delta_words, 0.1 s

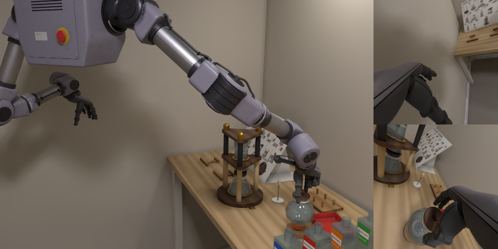R 382 558 1087, 0 100 -1, 46 1 89, 72, tips 15 3 124, 24 90 126, 5 90 125, -11 40 66, -27 38 59. L -470 415 1558, 1 100 0, -47 0 -88, 96, tips 15 12 123, 26 -105 124, 5 -106 125, -16 -106 122, -40 -102 103. Base. Camera 706, 0 27 96, 100 1 0

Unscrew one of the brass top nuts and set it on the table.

R left 1 up 10 away 1 cw 8t500500500i500500500m500500500r500500500l500500500
